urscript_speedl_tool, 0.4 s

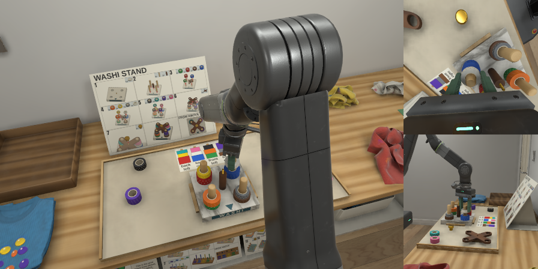R 76 640 568, 0 100 0, -27 0 -96, 44. Base. Camera 741, -2 68 73, 100 3 0

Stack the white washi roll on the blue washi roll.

speedl(in_tool([0.001, 0.001, 0.048, 0.00, 0.00, 0.00]), a=5)
rq_move(166)
set_base([0.000, 0.000, 0.000])
